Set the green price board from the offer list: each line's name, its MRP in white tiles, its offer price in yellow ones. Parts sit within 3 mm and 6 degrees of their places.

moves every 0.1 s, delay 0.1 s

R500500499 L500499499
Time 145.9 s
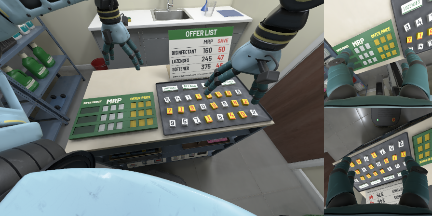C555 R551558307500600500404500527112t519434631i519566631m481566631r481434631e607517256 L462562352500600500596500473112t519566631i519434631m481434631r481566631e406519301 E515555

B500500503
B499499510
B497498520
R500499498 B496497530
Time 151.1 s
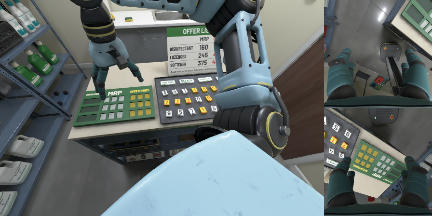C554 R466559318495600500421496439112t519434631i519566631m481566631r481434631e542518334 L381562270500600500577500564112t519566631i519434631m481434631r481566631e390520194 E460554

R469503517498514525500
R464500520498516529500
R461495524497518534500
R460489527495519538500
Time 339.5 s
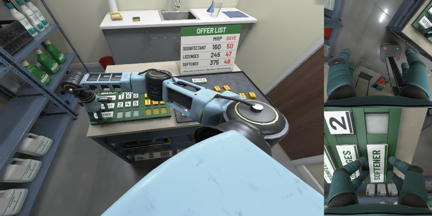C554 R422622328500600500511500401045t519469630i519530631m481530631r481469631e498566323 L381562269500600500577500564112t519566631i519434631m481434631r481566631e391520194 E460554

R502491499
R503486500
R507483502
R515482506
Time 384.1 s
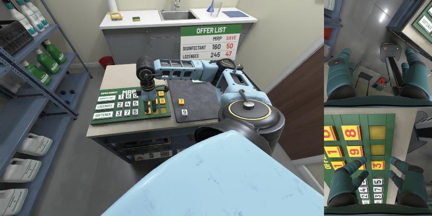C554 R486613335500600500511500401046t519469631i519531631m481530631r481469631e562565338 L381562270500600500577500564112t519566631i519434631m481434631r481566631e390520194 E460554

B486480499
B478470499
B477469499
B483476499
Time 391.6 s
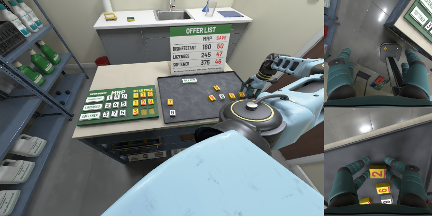C554 R632625366500600500488500401022t519480629i519518629m481525630r481474630e605543300 L380562270500600500577500564112t519566631i519434631m481434631r481566631e390520195 E460554

R500491498t500492503
R497482498t500490503
R487473496
R473470493m500498500
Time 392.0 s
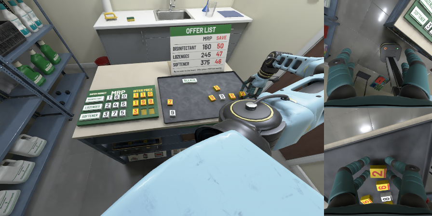C554 R631620366500600500488500401033t519475631i519524631m481527632r481473632e606540297 L380562270500600500577500564112t519566631i519434631m481434631r481566631e389520195 E460554

R458474490500499500500
R446482487500498500500m500497499r500503499
R439491486500497501500e502486482
R436496485499497501500m500497499e501490487
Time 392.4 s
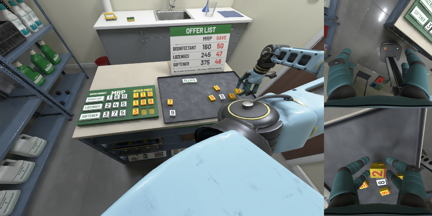C554 R617613363501600501489501401035t519474631i519525631m481527632r481473632e607535292 L380562270500600500577500564112t519566631i519434631m481434631r481566631e390520195 E460554

R435499485499497501500m500497499e500493492
R435500485499497501500r500503499e499494497
R435499485500497501500m500496499e499495499
R436499485500497501500e498497505
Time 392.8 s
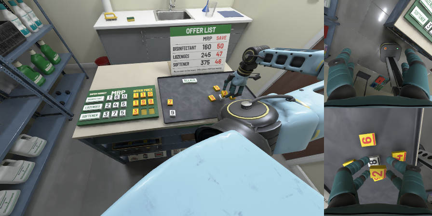C554 R594613359501600500493500400035t519474631i519525631m481527631r481473631e607531288 L380562270500600500577500564112t519566631i519434631m481434631r481566631e390520195 E460554

R436500485500497501500r500504499e498499508
R436500485500497501500e497502514
R435500485500496501500e496504518
R435499485499496501500m500496499e495509524
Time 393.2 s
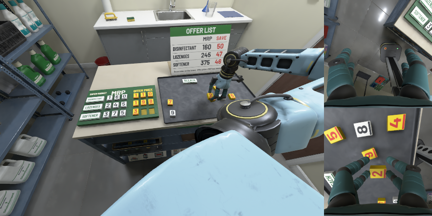C554 R569613353501600501497501400035t519474631i519525631m481527631r481474631e606531292 L380562270500600500577500564112t519566631i519434631m481434631r481566631e390520195 E460554

R436500485499496501500m500495499
R436499486500496501500r500505499
R436500486500496502500
R437499486500497501500
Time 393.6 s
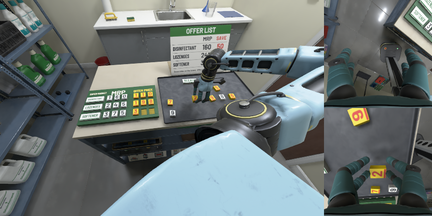C554 R549613349501600500502500400035t519474631i519525631m481526631r481474631e604534299 L380562270500600500577500564112t519566631i519434631m481434631r481566631e390520195 E460554

R437499486500497501500
R436499485500497501500r500505500
R436499486500496501500m500494500
R437499485
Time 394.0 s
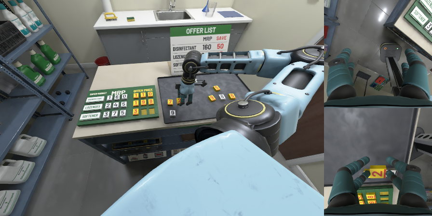C554 R524613344501600500506500400035t519474631i519525631m481526631r481474631e595546318 L380562270500600500577500564112t519566631i519434631m481434631r481566631e390520195 E460554

R437499486500497501500r500506499
R437500485500497501500m500494499
R437500485500497501500e443534533
R438501485e439528528
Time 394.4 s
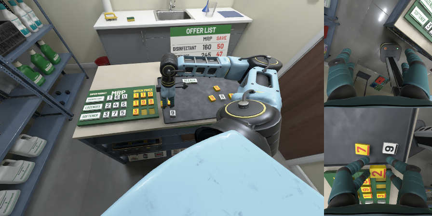C554 R502613339500600500510500400035t519474631i519525631m481526632r481473632e577560332 L380562270500600500577500564112t519566631i519434631m481434631r481566631e390520194 E460554

R442504487501498501500m500494498r500507498
R449507488
R462511491
R476513494500499501500
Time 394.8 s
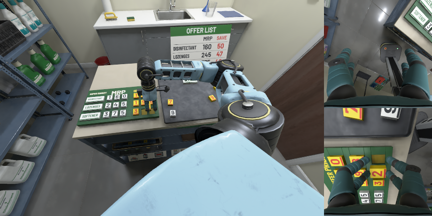C554 R485614336500600500511500401035t519474631i519525631m481526631r481474631e563566337 L381562270500600500577500564112t519566631i519434631m481434631r481566631e390519194 E460554

R489510497
R497505498
hold
Rm500493498r500507498
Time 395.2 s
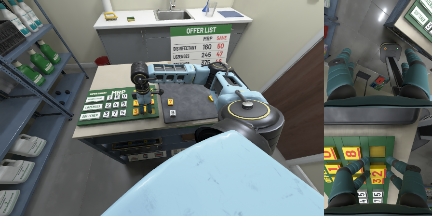C554 R480617335500600500512500401035t519474631i519525631m481526631r481474631e556569338 L381562269500600500577500564112t519566631i519434631m481434631r481566631e390519194 E460554

hold
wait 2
R502499500
hold
hold
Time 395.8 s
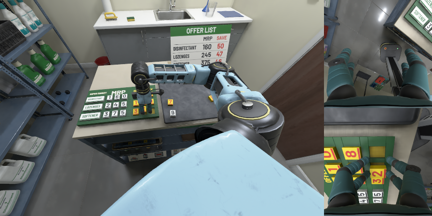C554 R480617335500600500512500401035t519474631i519525631m481526631r481474631e557569338 L381562270500600500577500564112t519566631i519434631m481434631r481566631e390519194 E460554

Rm500492498
R501500499
hold
Rr500508499
R501502500t500498500i500502500m500494499r500506499
R501505501
R501507501r500506499
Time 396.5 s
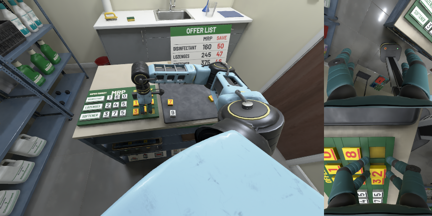C554 R480618335500600500512500401035t519474631i519526631m481526631r481474631e557569338 L381562270500600500577500564112t519566631i519434631m481434631r481566631e390520194 E460554

R501506500m500495499
R501505499r500505499
R501506499
R501506499
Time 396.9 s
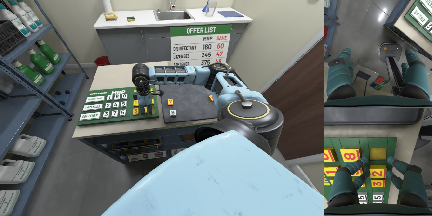C554 R480620335500600500512500401038t519473631i519527631m481526631r481474631e557570338 L381562270500600500577500564112t519566631i519434631m481434631r481566631e390519194 E460554

hold
hold
Rm500496499
Rr500505499
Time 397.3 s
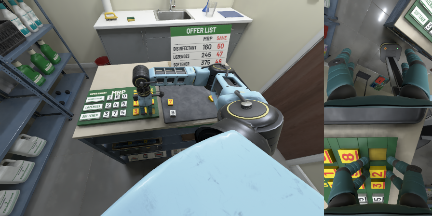C554 R480622335500600500512500401038t519473631i519527631m481526631r481474631e557570338 L381562270500600500577500564112t519566631i519434631m481434631r481566631e390520194 E460554

R501500500
Rr500504498
R500500500m500496499
R499500499r500504499
hold
Rm500497499
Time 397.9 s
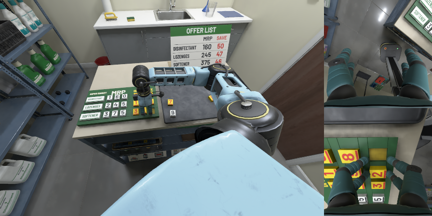C554 R480622336500600500512500401038t519473631i519527631m481526631r481474630e557570338 L381562270500600500577500564112t519566631i519434631m481434631r481566631e390520194 E460554

Rm500497500r500504500
hold
hold
Rt500496500i500504500m500502500r500499500
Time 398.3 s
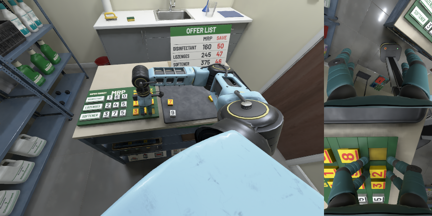C554 R480622335500600500512500401038t519473631i519527631m481527631r481473631e557570338 L381562270500600500577500564112t519566631i519434631m481434631r481566631e390520194 E460554

Rm500503500r500498500
Rm500504499r500497499
Rm500503500r500497500
R501499499r500497500
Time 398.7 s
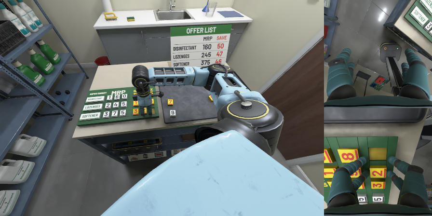C554 R480622335500600500512500401045t519469631i519530631m481530631r481471631e557570338 L381562270500600500577500564112t519566631i519434631m481434631r481566631e390520194 E460554

R501498500
R501495500
R501490500
R503485500
R508482501
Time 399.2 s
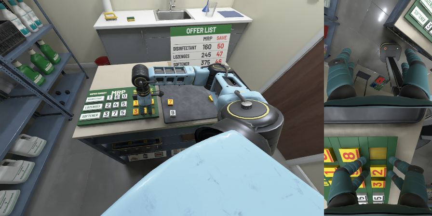C554 R480620335500600500512500401046t519469631i519531631m481531631r481469631e557570338 L381562270500600500577500564112t519566631i519434631m481434631r481566631e390519194 E460554

R520482504
R535484508
R549488511500499500500
R559493514500498499500
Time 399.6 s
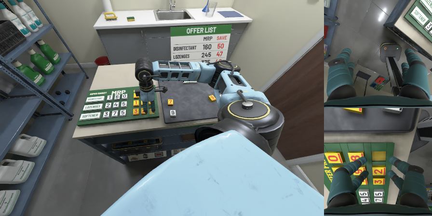C554 R486614337499600500512500401046t519469631i519531631m481531631r481469631e563566337 L381562270500600500577500564112t519566631i519434631m481434631r481566631e391520194 E460554

R564496515500497499500
R566499516500497499500
R566499516500497500500
R566500516500496499500
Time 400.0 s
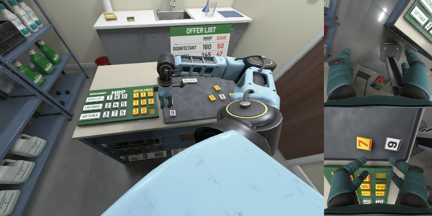C554 R510613343499600500516500401046t519469631i519531631m481531631r481469631e587553325 L380562270500600500577500564112t519566631i519434631m481434631r481566631e390520194 E460554

R565499515500496499500
R565499515500496499500
R565499516500496500500
R566499516500496500500e520474461
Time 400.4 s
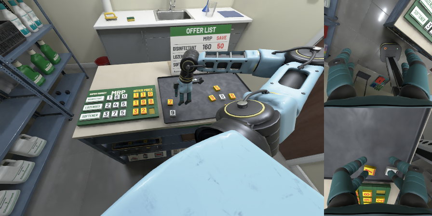C554 R533613349499600500520500402046t519469631i519531631m481531631r481469631e600540310 L380562270500600500577500564112t519566631i519434631m481434631r481566631e390520195 E460554

R566500516500496499500
R566500516500496499500
R565501515500496499500
R565502515500497499500
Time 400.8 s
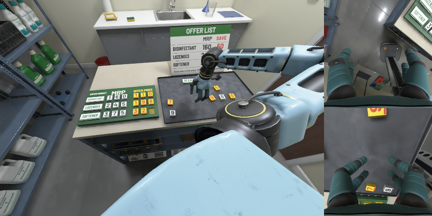C554 R556613355499600500525500403046t519469631i519531631m481531631r481469631e604533299 L380562270500600500577500564112t519566631i519434631m481434631r481566631e390520195 E460554

R562505514500497499500e505496484
R557510514
R545515511501498499500
R529519506
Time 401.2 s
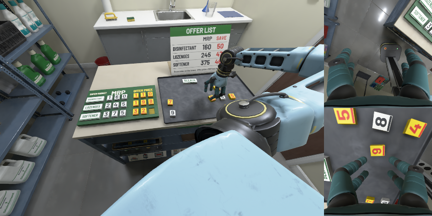C554 R577615360499600499528500404046t519469631i519531631m481531631r481469631e605532295 L380562270500600500577500564112t519566631i519434631m481434631r481566631e390520195 E460554

R514516502
R505509500
hold
R500500499500500500500
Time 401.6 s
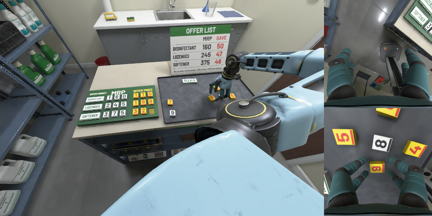C554 R583620361500600500529500404046t519469631i519531631m481531631r481469631e605533295 L380562270500600500577500564112t519566631i519434631m481434631r481566631e390520195 E460554

hold
hold
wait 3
R498499498
hold
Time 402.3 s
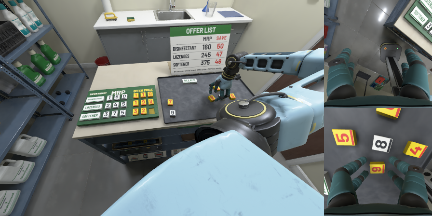C554 R583621361500600500529500404046t519469631i519531631m481531631r481469631e605533296 L380562270500600500577500564112t519566631i519434631m481434631r481566631e390520195 E460554

hold
hold
R500502500
R499506501500499500500
R499510500
